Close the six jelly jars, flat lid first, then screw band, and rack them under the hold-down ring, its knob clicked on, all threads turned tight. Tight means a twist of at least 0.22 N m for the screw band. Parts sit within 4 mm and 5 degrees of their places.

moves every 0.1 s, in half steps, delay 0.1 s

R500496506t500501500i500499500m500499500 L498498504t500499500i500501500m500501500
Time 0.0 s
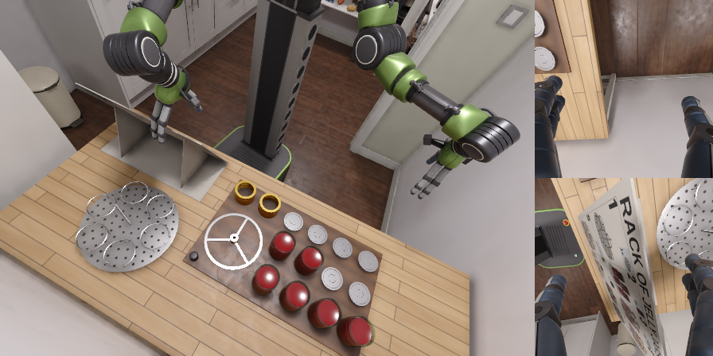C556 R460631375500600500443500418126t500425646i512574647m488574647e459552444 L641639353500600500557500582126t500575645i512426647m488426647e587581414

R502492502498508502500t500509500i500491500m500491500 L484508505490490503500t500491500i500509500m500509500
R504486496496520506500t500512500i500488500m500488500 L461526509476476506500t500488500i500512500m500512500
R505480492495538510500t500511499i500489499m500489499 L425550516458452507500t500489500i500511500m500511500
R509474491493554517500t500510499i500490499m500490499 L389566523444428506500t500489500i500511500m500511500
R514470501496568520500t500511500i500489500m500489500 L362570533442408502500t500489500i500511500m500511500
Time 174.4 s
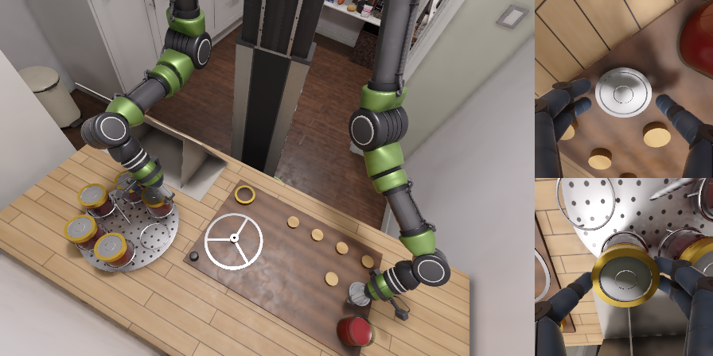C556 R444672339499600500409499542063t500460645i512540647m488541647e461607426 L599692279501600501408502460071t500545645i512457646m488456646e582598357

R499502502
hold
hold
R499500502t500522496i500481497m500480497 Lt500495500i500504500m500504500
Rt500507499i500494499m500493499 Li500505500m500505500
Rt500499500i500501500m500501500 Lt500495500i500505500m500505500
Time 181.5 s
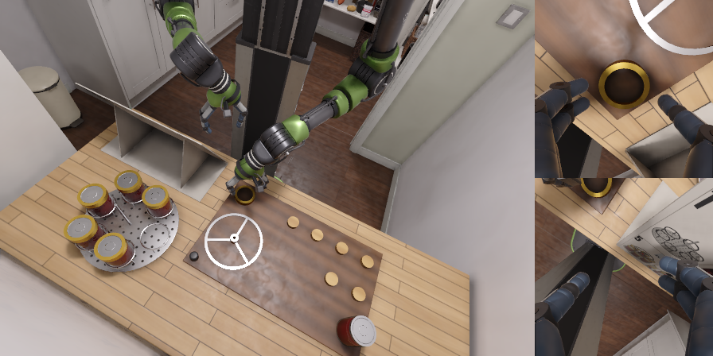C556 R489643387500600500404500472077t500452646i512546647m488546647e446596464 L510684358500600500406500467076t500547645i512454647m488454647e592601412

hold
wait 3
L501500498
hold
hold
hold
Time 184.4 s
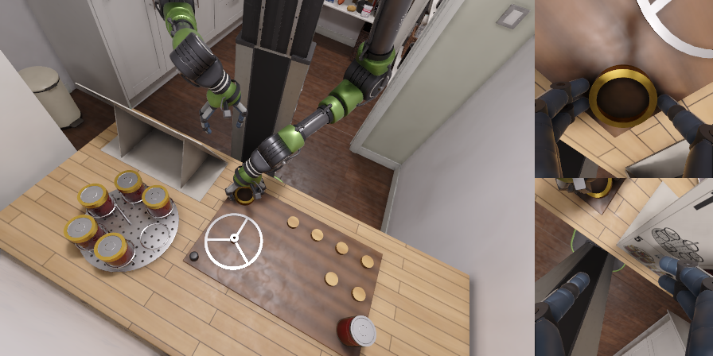C556 R489643387500600500404500472077t500452646i512546647m488546647e447597463 L510694357500600500406500467067t500543645i512459646m488459646e589602410

Lt500499500
Lt500494500i500503500m500503500
Lt500489499i500507499m500507499
L500496500t500486498i500510499m500510499
L500488500m500511499
L500470500500498500500t500487499i500511499m500512499
L502448499500496500500
L509414488500488500500
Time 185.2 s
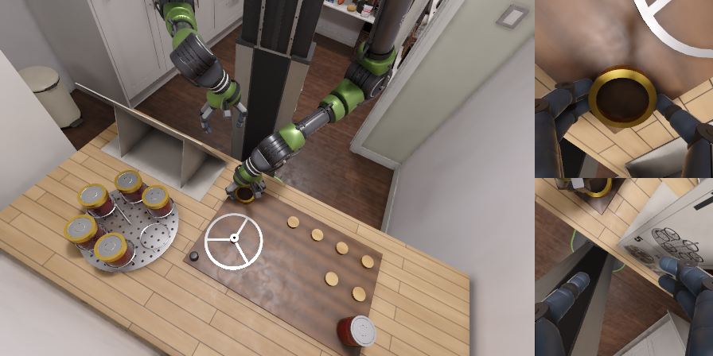C556 R489643387500600500404500472077t500452646i512546647m488546647e447597463 L510690357500600500406500466065t500541645i512459646m488459646e590602411

L521386475500480500500
L541378447500470500500
L560390421500464500500
L576418394500460500500
L585442380501458498500
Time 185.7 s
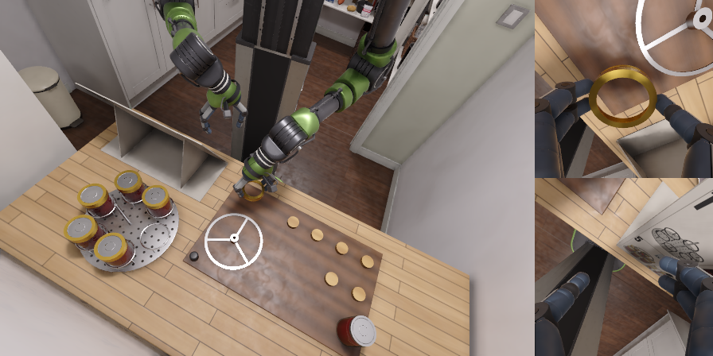C556 R489643387500600500404500472077t500452646i512546647m488546647e447597464 L518669346499600500414499448065t500541645i512460646m488459646e589600420

R500500500 L592466371499458498500
L597482366499458498500
L598492364499458498500
L600498365499458498500
L600500365501458498500
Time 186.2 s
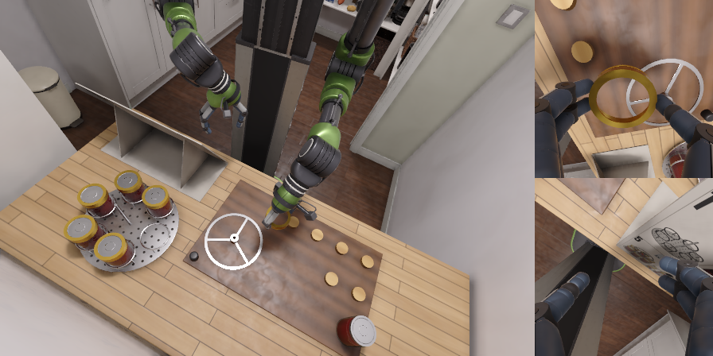C556 R489643387500600500404500472077t500452646i512546647m488546647e446596464 L537664319499600500433500425065t500541645i512460646m488459646e572604415

L600500365499460498500
L600500365499460498500
L598500364499460498500
L598500364499458498500
L598500364499458498500
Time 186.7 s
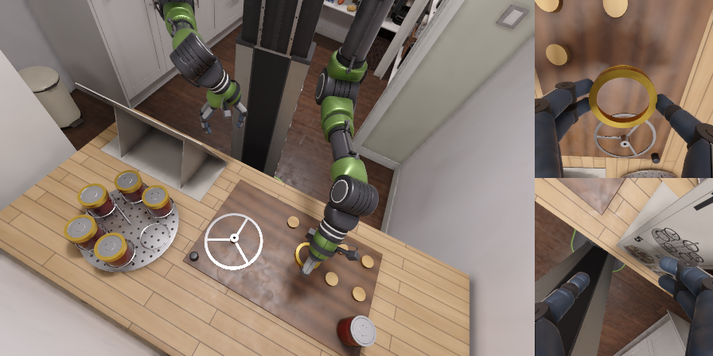C556 R489643387500600500404500472077t500452646i512546647m488546647e446596464 L557664291500600500457500410065t500541645i512460646m488459646e566607393

L597498366498458499500
L597498366498460499500
L594498370500462500500
L590498377499464498500
L574498400499468498500
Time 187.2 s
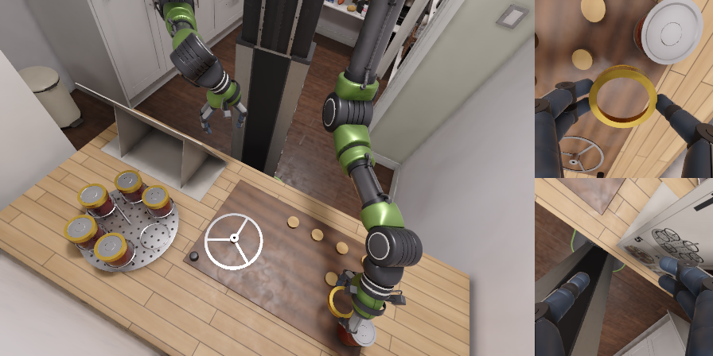C556 R489643387500600500404500472077t500452646i512546647m488546647e446596464 L578664262499600500487500401065t500541645i512460646m488459646e569603367

L555496425499476498500
L532496457498486499500
hold
hold
hold
